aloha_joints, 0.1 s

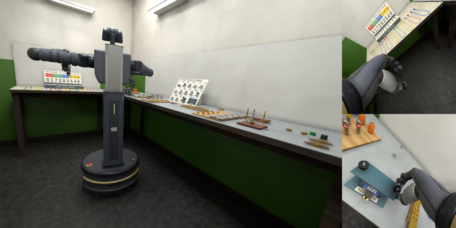R joints 83 42 -86 98 51 -109 116, 574 -274 927, 0 -1 -100, 42 -91 1, 15, tips 11 31 123, 24 61 125, 7 62 124, -10 42 56, -22 41 51. L joints 105 90 -91 125 72 -75 45, 452 394 1027, 0 0 -100, -99 -14 0, 42, tips 15 -18 125, 24 -75 125, 6 -76 125, -10 -40 66, -21 -39 59. Torso joints 653. Base. Camera -1510 120 1025, 89 -42 -19, -41 -91 8
[1.830, 1.573, -1.586, 2.184, 1.264, -1.303, 0.787, 0.44, 0.015, -0.018, 0.125, 0.024, -0.075, 0.125, 0.006, -0.076, 0.125, -0.010, -0.040, 0.066, -0.021, -0.039, 0.059, 1.448, 0.730, -1.502, 1.717, 0.896, -1.899, 2.021, 0.16, 0.011, 0.031, 0.123, 0.024, 0.061, 0.125, 0.007, 0.062, 0.124, -0.010, 0.042, 0.056, -0.022, 0.041, 0.051, 0.653, 0.000, 0.000, 0.000]

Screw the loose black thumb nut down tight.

[1.830, 1.572, -1.586, 2.185, 1.263, -1.303, 0.787, 0.44, 0.016, -0.018, 0.125, 0.024, -0.075, 0.125, 0.006, -0.076, 0.125, -0.010, -0.040, 0.066, -0.021, -0.039, 0.060, 1.449, 0.731, -1.501, 1.716, 0.896, -1.899, 2.019, 0.00, 0.019, 0.048, 0.118, 0.022, 0.053, 0.122, 0.005, 0.054, 0.121, -0.011, 0.043, 0.056, -0.021, 0.041, 0.052, 0.653, 0.000, 0.000, 0.000]
